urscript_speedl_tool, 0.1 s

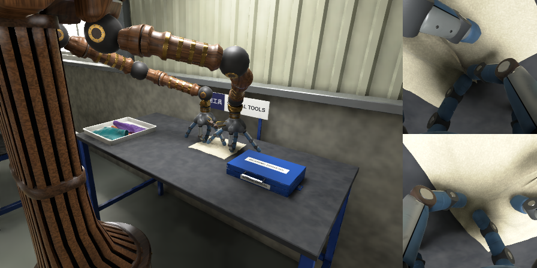R 179 563 1258, 0 100 0, 36 0 93, 20, tips 0 -20 176, 144 0 159, 0 20 176, -143 0 160. L 25 564 1375, 0 100 0, -47 0 -88, 0, tips 0 8 174, 127 0 171, -1 -10 171, -127 0 171. Base. Camera 579, 0 36 93, 100 -1 0

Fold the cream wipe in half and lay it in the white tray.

speedl(in_tool([0.002, 0.002, -0.005, 0.00, 0.00, 0.00]), a=5) # right
rq_move(199) # right
set_thumb([0.000, -0.023, 0.003]) # right
set_index([0.000, 0.000, 0.000]) # right
set_middle([0.000, 0.022, 0.010]) # right
set_ring([0.000, 0.000, 0.000]) # right
speedl(in_tool([0.000, 0.000, 0.000, 0.00, 0.00, 0.00]), a=5) # left
rq_move(255) # left
set_thumb([0.000, -0.027, -0.015]) # left
set_index([-0.022, 0.000, 0.009]) # left
set_middle([0.000, 0.034, -0.020]) # left
set_ring([0.021, 0.000, 0.009]) # left
set_base([0.000, 0.000, 0.00])
